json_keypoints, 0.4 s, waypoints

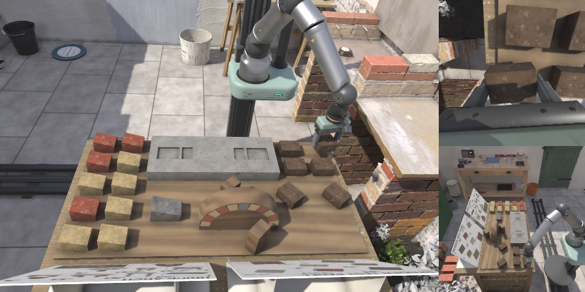R 529 211 74, 0 0 -100, 16 -99 0, 75. Base. Camera 1343 -287 858, -71 8 -70, 5 100 7
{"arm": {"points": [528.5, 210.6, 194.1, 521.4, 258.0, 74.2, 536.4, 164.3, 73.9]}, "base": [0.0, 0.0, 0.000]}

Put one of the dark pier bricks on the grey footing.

{"arm": {"points": [507.3, 120.0, 239.3, 503.6, 162.7, 119.5, 512.6, 78.4, 119.1]}}
